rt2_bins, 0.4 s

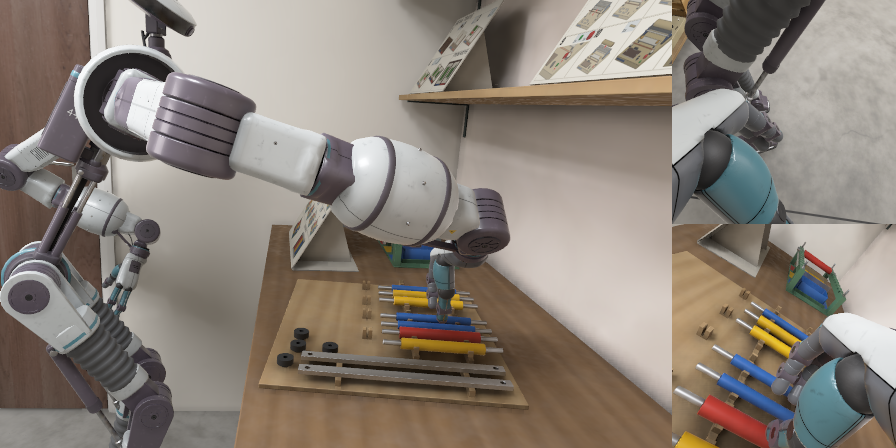R 580 -615 910, 7 12 -99, 47 87 14, 28, tips 21 34 153, 33 82 154, 9 82 155. L -4 355 619, -53 33 -78, -1 92 40, 119, tips 21 14 152, 30 -130 154, 6 -130 154. Base. Camera -14 -1360 1280, 42 88 -23, 91 -42 6

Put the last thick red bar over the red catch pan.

0 125 123 123 127 128 128 197 128 128 128 128 128 128 128 128 128 128 128 128 128 128 128 0 128 128 128 128 128 128 128 128 128 128 128 128
